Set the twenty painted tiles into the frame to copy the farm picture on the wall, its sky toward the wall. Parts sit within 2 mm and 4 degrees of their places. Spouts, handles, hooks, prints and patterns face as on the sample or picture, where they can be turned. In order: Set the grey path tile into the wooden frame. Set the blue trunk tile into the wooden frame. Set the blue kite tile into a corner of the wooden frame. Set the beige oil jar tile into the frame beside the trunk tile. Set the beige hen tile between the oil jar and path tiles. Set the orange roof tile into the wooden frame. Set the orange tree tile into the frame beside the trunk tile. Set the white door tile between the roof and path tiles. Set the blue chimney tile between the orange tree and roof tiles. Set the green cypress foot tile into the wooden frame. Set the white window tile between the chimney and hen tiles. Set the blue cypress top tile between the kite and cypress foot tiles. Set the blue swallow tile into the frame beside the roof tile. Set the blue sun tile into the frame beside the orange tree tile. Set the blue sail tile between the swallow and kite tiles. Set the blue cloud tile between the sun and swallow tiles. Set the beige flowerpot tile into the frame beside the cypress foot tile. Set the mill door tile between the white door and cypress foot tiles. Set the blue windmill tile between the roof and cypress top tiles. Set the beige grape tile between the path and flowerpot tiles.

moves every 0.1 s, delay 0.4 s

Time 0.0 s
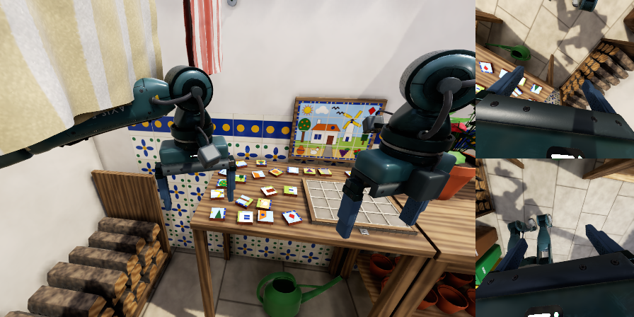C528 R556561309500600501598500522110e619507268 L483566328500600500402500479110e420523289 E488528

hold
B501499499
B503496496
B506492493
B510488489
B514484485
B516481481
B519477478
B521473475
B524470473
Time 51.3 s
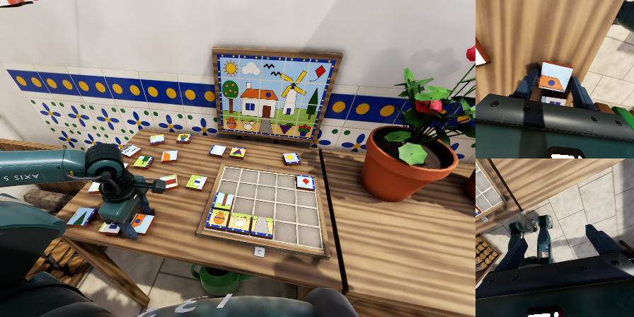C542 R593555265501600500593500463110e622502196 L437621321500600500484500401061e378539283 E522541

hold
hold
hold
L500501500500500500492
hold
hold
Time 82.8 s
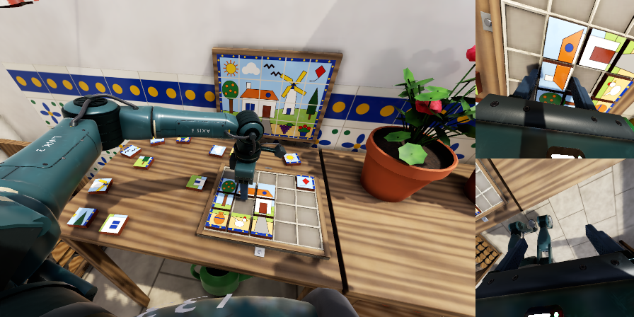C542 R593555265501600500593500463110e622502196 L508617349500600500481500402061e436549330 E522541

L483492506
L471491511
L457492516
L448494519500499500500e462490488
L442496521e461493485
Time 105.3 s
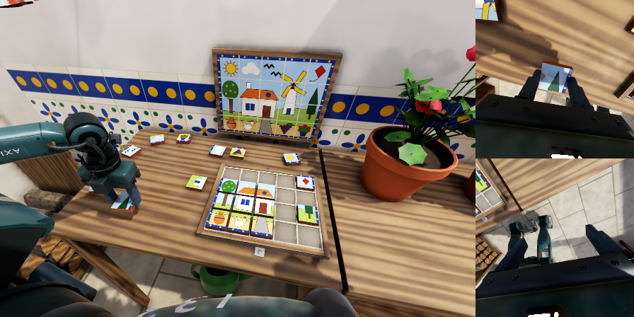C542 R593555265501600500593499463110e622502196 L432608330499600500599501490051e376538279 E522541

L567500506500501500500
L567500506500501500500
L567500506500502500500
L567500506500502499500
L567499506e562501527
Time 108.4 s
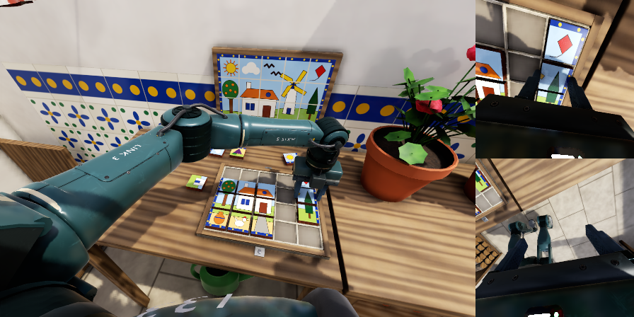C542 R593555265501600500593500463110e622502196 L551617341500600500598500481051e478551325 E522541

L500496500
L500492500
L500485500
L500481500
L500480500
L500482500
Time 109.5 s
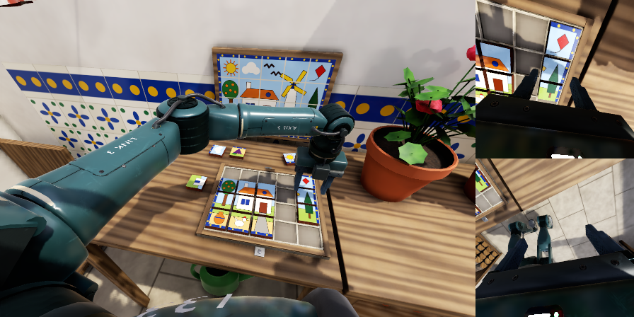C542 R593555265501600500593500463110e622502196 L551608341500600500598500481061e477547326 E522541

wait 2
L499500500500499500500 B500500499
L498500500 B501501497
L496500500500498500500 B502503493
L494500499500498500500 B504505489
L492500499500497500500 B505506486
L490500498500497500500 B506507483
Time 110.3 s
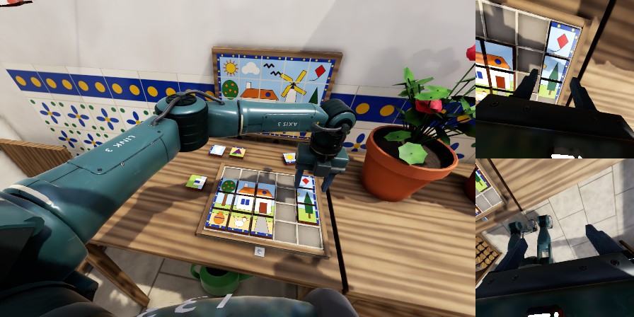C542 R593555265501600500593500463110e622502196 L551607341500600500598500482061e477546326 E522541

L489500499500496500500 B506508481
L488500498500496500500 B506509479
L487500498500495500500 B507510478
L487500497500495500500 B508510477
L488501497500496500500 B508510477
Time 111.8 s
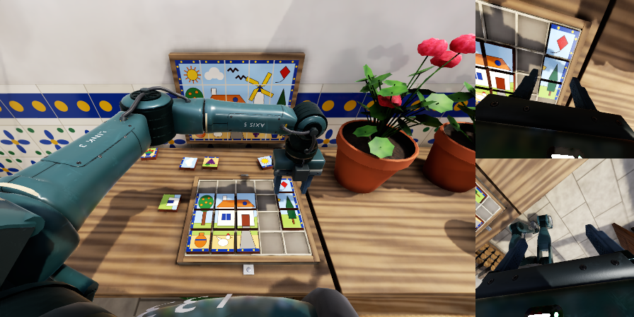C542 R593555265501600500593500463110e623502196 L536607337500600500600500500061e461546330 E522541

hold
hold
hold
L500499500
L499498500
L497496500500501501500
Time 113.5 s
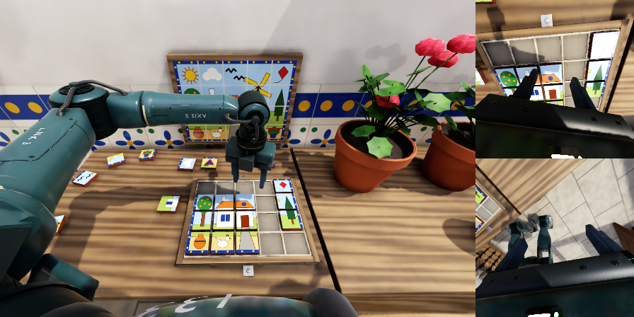C542 R593555265501600500593500463110e622502196 L505602342500600501594500466061e434543330 E522541

L432500510500523500500
L432500511500524501500
L432500511500524501500
L432500511500523501500
L432500510499523501500
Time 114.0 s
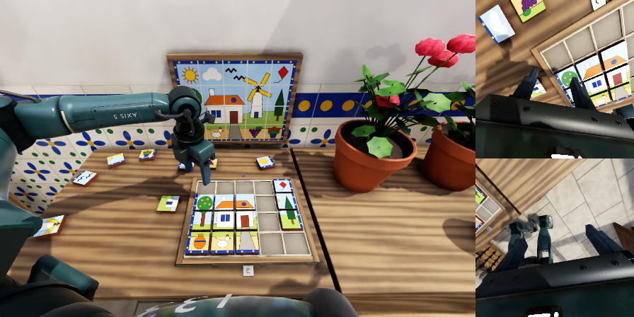C542 R593555265501600500593500463110e622502196 L470602347501600500573500431061e404542317 E522541

L432500510499524500500
L432501511500524500500
L432502511500524501500
L433506510500524501500
L433511510500523500500
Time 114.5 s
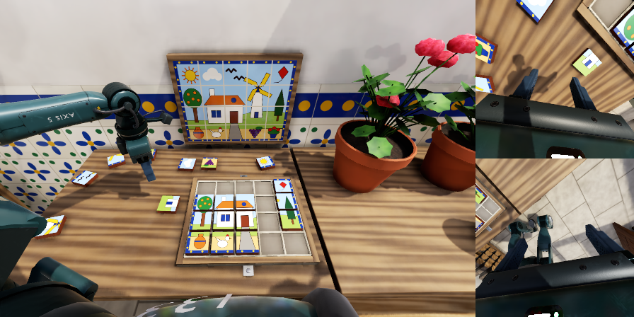C542 R593555265501600500593500463110e622502196 L435602353500600500539500408061e386540299 E522541

L433516510500523500500
L436519510500522501500
L446520509500519501500
L459518507500515500500
L474513505501510500500
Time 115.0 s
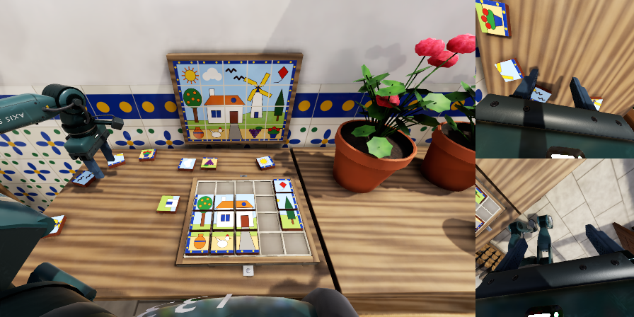C542 R593555265501600500593500463110e622502196 L400606359501600500499500400061e379539287 E522541

L487509502501506501500
L496505501
hold
hold
hold
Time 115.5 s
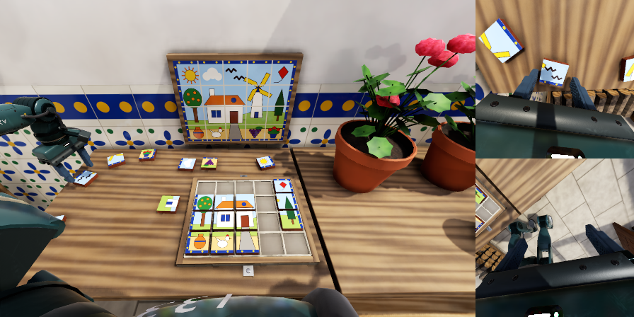C542 R593555265501600500593500463110e622502196 L377614362501600500472501404061e380540289 E522541

L501503501
L501506501
L501509501
L501510501
L500510501
L500509500
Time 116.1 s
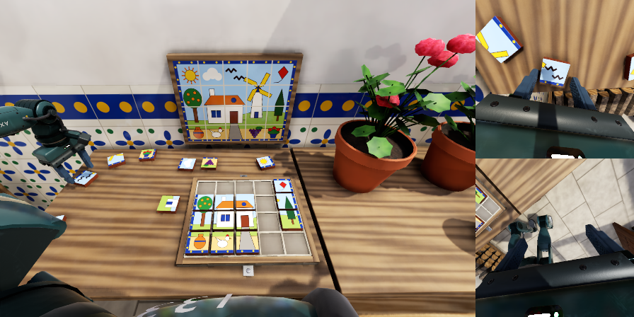C542 R593555265501600500593500463110e622502196 L377616363500600501471500404061e381541290 E522541

L500505500
L500502500500499499500
hold
L500500500500500500483
hold
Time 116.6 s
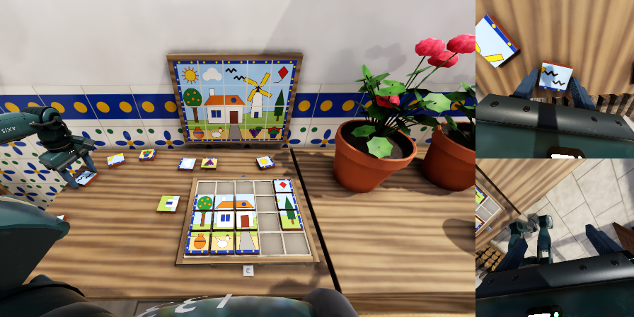C542 R593555265501600500593500463110e622502196 L377621363500600500471500404061e382542291 E522541

hold
hold
L500500500
L500500500500500500492
hold
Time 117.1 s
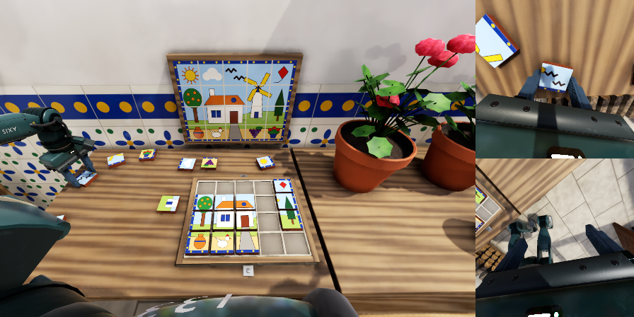C542 R593555265501600500593500463110e622502196 L377621363500600500472500404051e382542291 E522541

hold
L500497500
L501493500
L503487500
L507483500500502500500
L519480498500506500500
L533480497499509500500
L548482496500513500500
L559485495500517500500
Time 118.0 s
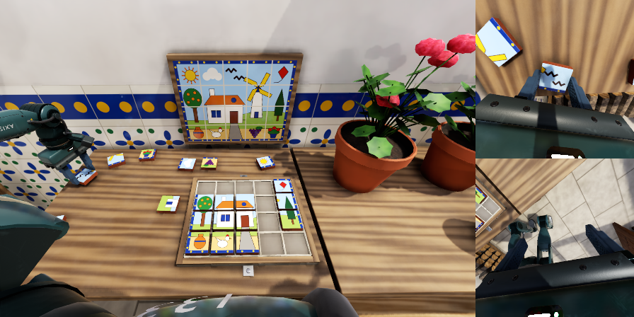C542 R593555265501600500593500463110e622502196 L378617363500600500471500404051e381541291 E522541

L565490494500519500500
L567495495499519500500
L568499495499519499500
L568500494500519499500
L568500494500519500500e517505526
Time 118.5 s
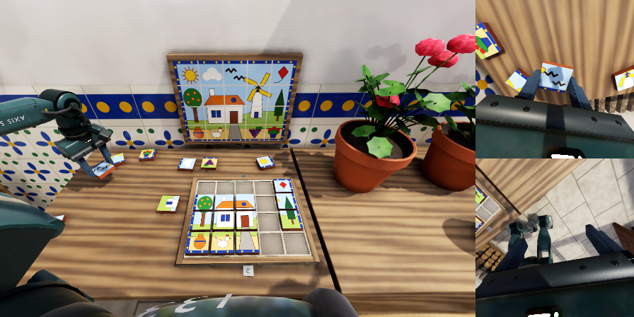C542 R593555265501600500593499463110e622501196 L400608361500600501451500413051e380540289 E522541

L568500494500519500500e521504529
L567500495500519500500
L567500494500519499500
L568500494500519499500
L568500494500519500500
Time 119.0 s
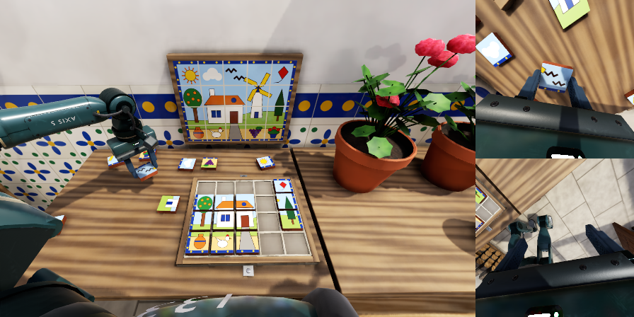C542 R593555265501600500593499463110e622502196 L435608358500600500424500435051e386543299 E522541

L568502495500519500500
L567504495500519499500e547505529
L566506494500518499500e551505526
L563506494500517500500e552504522
L554506495500515500500
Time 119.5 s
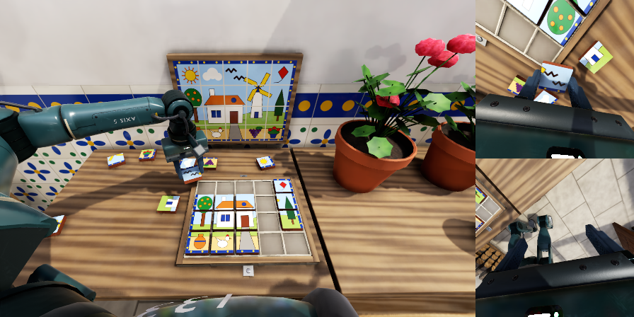C542 R593555265501600500593499463110e622501196 L470608354500600500407500464051e403546316 E522541

L541506497500512500500
L525505498500508499500
L513503499
L505501500
hold
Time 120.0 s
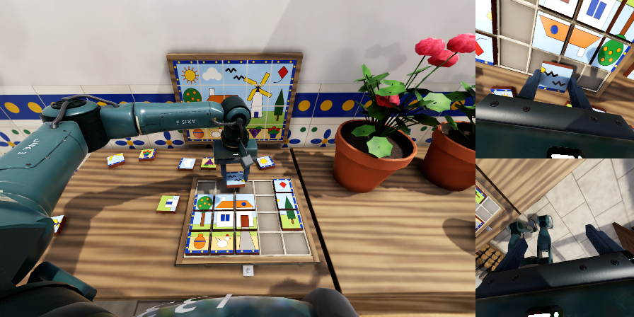C542 R593555265501600500593500463110e622501196 L502610352500600500400500494051e428549328 E522541

hold
hold
L499503499501501500500
L499506498501501501500
L499509498
L499510499
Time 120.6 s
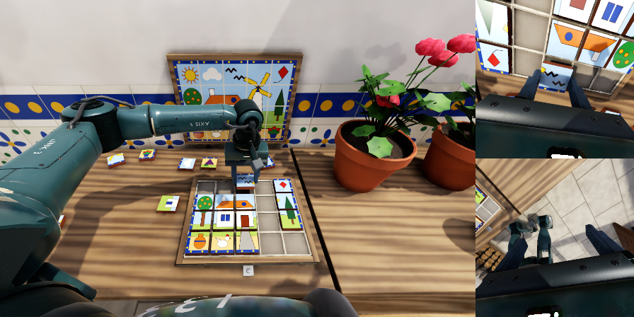C542 R593555265501600500593500463110e622501196 L507612351500600500400500499051e435550330 E522541

L499510500
L499508500
L500504500
L500502500500500500510
hold
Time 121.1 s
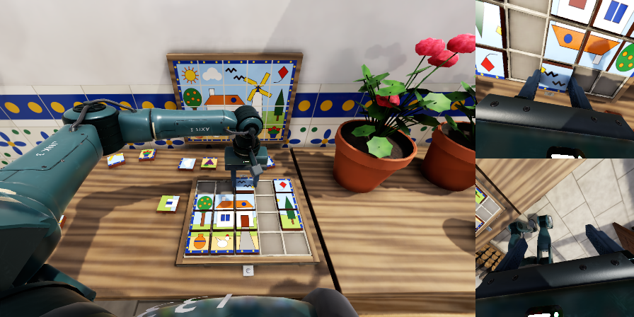C542 R593555265501600500593500463110e622501196 L507616350500600500400500500051e435551329 E522541

hold
hold
hold
L500499500
L501497500
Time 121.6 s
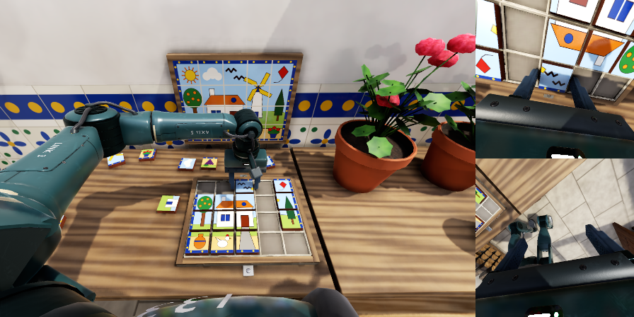C542 R593555265501600500593500463110e622501196 L506617351500600501400500500061e435552329 E522541

L502494503500499500500
L505491507501498500500
L513490519503495500500
L521491532506492500500
L529494544508489500500
L533498550508487501500
L531501548508488501500
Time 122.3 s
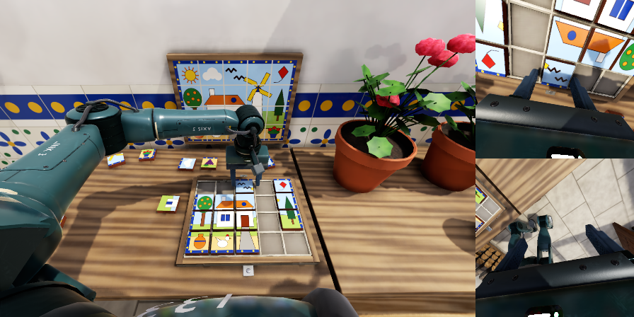C542 R593555265501600500593500463110e622501196 L508615353500600501400500498061e436551330 E522541

L526504540507490501500
L516504526505494501500
L508503513503497501500
L502502506502499500500
L501501502
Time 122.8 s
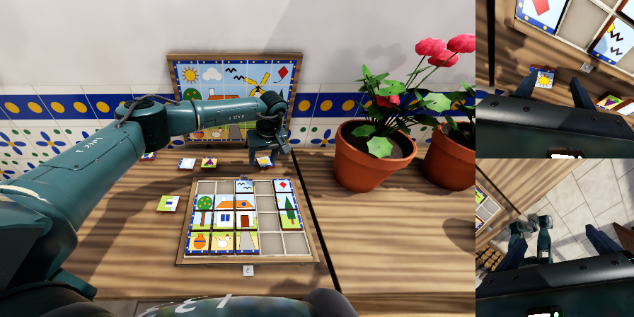C542 R593555265501600500593499463110e622501196 L523613375497599513402500478061e457550331 E522541

hold
hold
L500503501
L500507501500499500500
L500510501
L500511501
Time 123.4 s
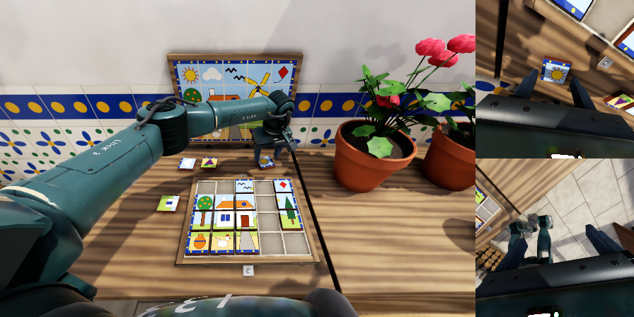C542 R593555265501600500593500463110e622501196 L526614380495598517404500474061e467550329 E522541

L500510501
L501509500
L501505500
L500502500
hold
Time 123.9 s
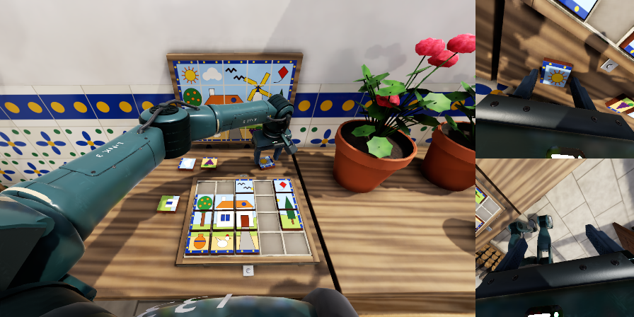C542 R593555265501600500593500463110e622501196 L526618381495598517404500473061e468552328 E522541

L500500500500500500483
hold
L500501500
L500501500
hold
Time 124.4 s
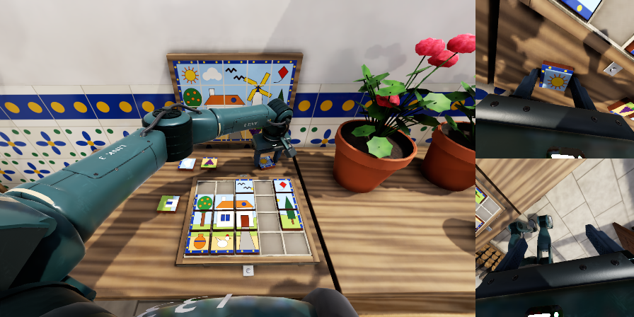C542 R593555265501600500593500463110e622501196 L526620381495598517404500473061e469553328 E522541

L500501500500500500492
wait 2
L500498500
L500494500
L499488500500498500500
L497484498500495500500
L492481495500488500500
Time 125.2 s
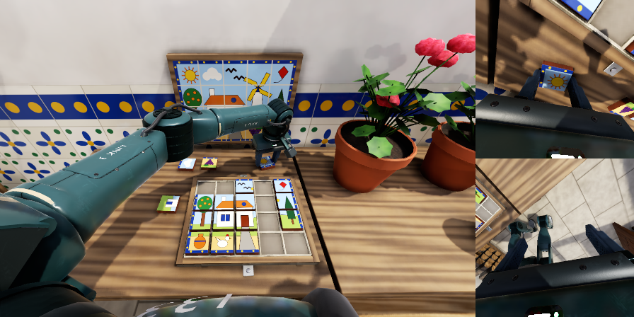C542 R593555265501600500593500463110e622501196 L526620381495598517404500473051e469553328 E522541

L487481493500479500500
L480483489500469500500
L476487486500462500500
L474491485500459499500
L474496484500457499500
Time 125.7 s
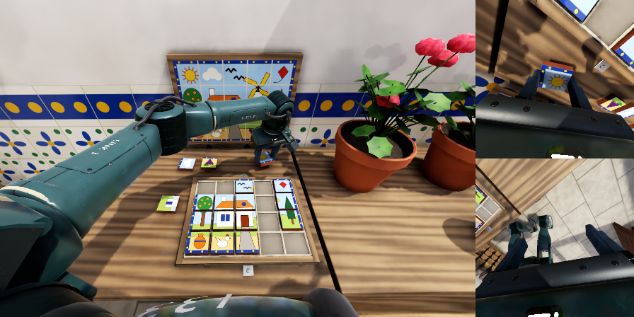C542 R593555265501600500593500463110e622501196 L524613380493598516408500461051e466550329 E522541

L473499484500457500500
L473500484499456500500
L474500484499456500500
L475500483500457500500
L475500483500457500500
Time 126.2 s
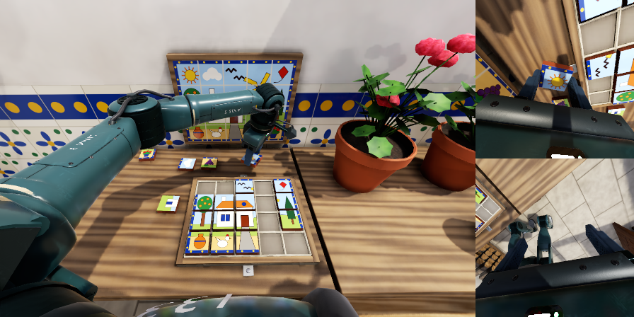C542 R593555265501600500593500463110e622501196 L512608372485599509454501411051e455548331 E522541

L475500484500456500500
L475501484500456500500
L475501484500457500500
L476501484500457500500
L476503484500457500500
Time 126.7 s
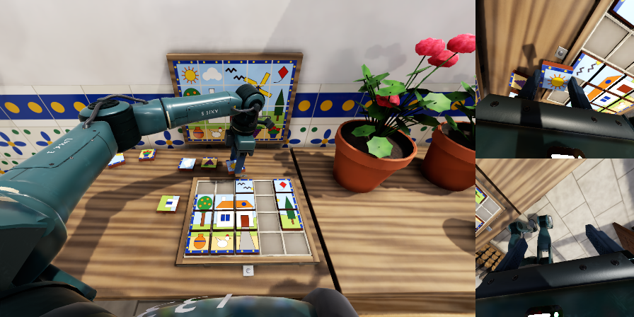C542 R593555265501600500593500463110e622501196 L498608364484599495529500404051e442550331 E522541

L477505485500457500500
L478506486500459500500
L481505488500465500500
L485505491500473500500
L491504494500483500500
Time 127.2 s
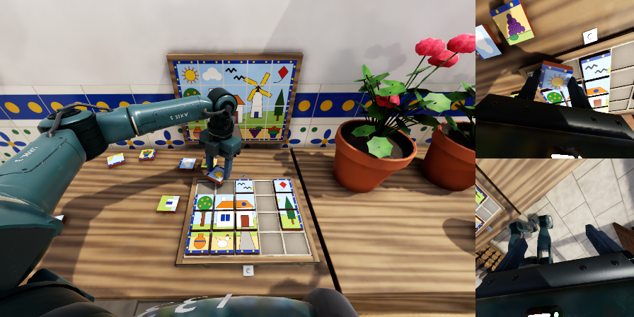C542 R593555265501600500593500463110e622502196 L485609355492599486588500452051e426553327 E522541

L495503497500491500500
hold
hold
hold
L500502500
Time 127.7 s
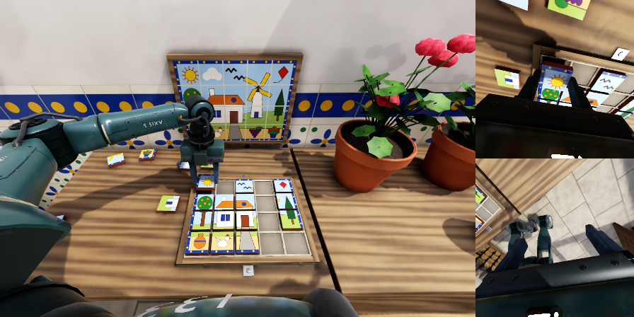C542 R593555265501600500593500463110e622502196 L478612351500599484600500499051e414554321 E522541

L500505500499500500500
L500509500
L500510500
L500509499
L500506499
L500504500
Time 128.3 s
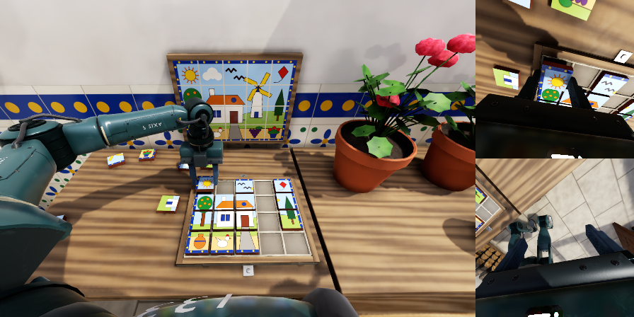C542 R593555265501600500593500463110e622501196 L477614351500599483600500501051e413555321 E522541

L500502500500500500510
L500501500
hold
hold
hold
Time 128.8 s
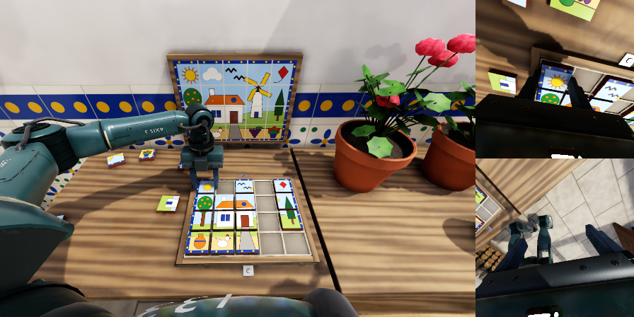C542 R593555265501600500593500463110e622501196 L477617350500599483600500501052e413556320 E522541

L500498500
L500497500
L498494501500498500500
L494492503501495500500
L484490507501489500500
L473490511502481500500
L461491516502472500500
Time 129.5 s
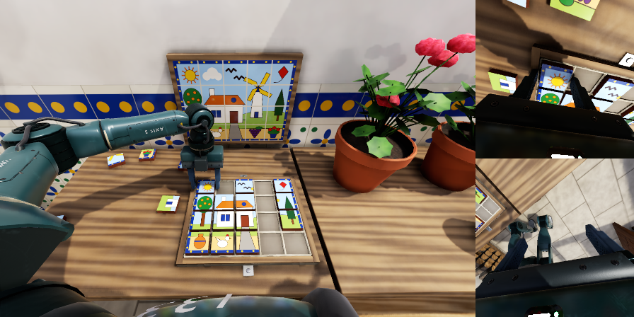C542 R593555265501600500593500463110e622501196 L477617350500599483600500501061e413556320 E522541

L452494520503466501500
L446496522503462501500
L444498523503461502500
L444499523502460502500
L444500523502461503500
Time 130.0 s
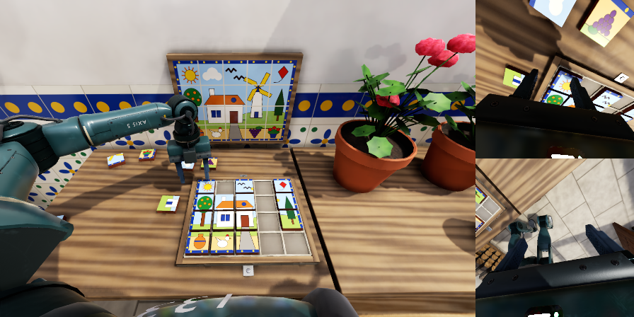C542 R593555265501600500593500463110e622501196 L467612355504599486596500527061e405553316 E522541

L443501523502461503500
L444501523502461503500
L443502523501460503500
L443503522500461504500e500495500
L444505522500462504500e505499506
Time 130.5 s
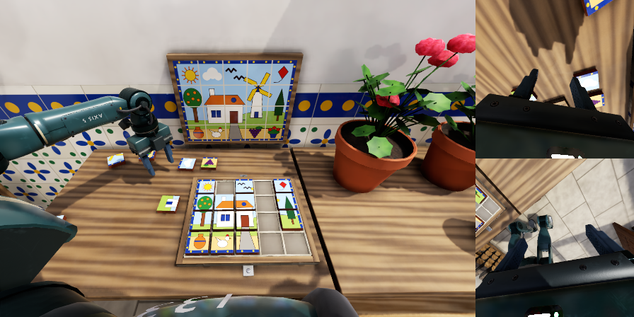C542 R593555265501600500593500463110e622502196 L438611367508600494556500583061e393549307 E522541

L447505521500463504500e509502509
L455506517500468503500
L465505513500475502500
L479504509500485502500
L490503505500493501500
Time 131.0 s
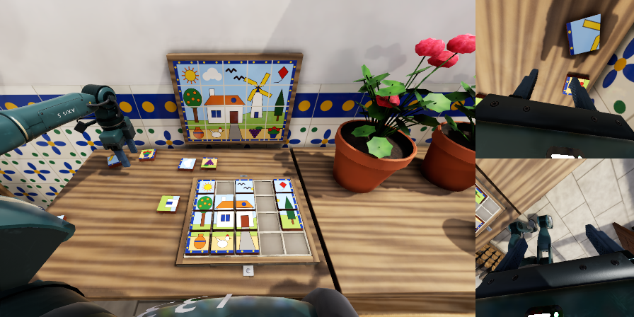C542 R593555265501600500593500463110e622502196 L409612379504600500489500599061e392548306 E522541

L497501502500498501500
hold
L500500500
hold
L500501500
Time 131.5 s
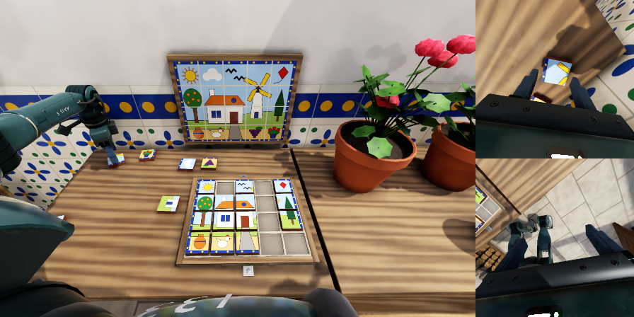C542 R593555265501600500593500463110e622502196 L393615385501600500452500588061e397550310 E522541

L500503500
L500506500
L500509500
L501511500
L501510500
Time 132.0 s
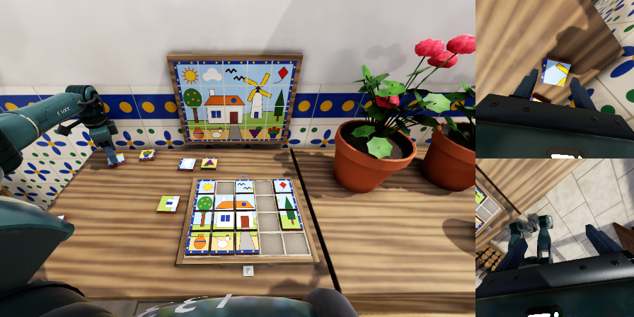C542 R593555265501600500593500463110e622502196 L393615385500600500451500587061e397550310 E522541

L500508500
L499505500
hold
hold
L501500500500500500483
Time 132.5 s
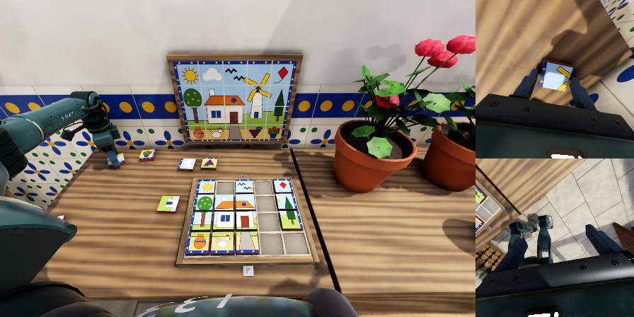C542 R593555265501600500593500463110e622502196 L393620385500600500451500587061e398552311 E522541

hold
hold
hold
hold
L499500500500500500492
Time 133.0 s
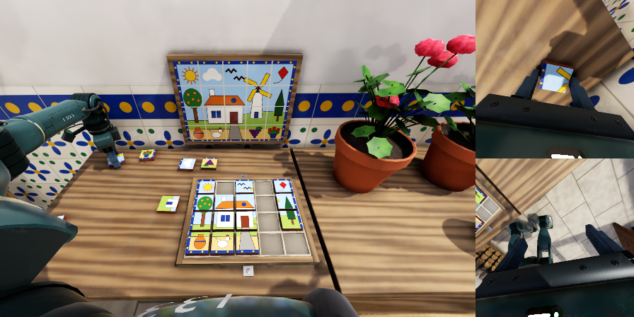C542 R593555265501600500593500463110e622502196 L393621385500600500451500587053e399552311 E522541

hold
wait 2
L500497500
L501493500
L502487500500501500500
L506483499500504500500
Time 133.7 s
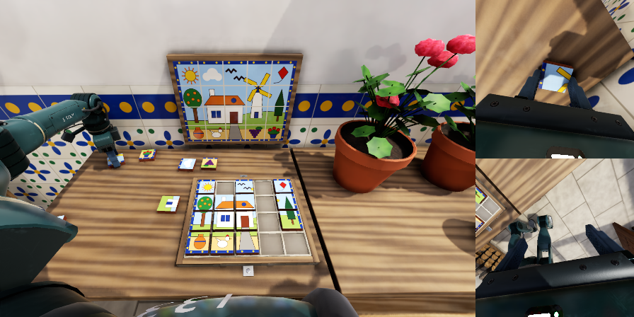C542 R593555265501600500593500463110e622502196 L393621385500600500451500587051e399552311 E522541

L515481496500512500500
L525481493500520500500
L535482491499529500500
L544485489499536500500
L549491487499540500500
